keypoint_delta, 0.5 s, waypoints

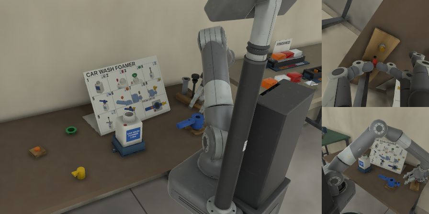R 275 863 1532, -28 95 12, -37 1 -93, 6, tips 0 -17 158, 30 99 174, 0 12 160, -30 99 174. Base. Camera 911, 3 52 86, 100 -6 0

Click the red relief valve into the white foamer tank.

R459412426502501496511503506t500508496i500495502m500488493r500495502 B500500500
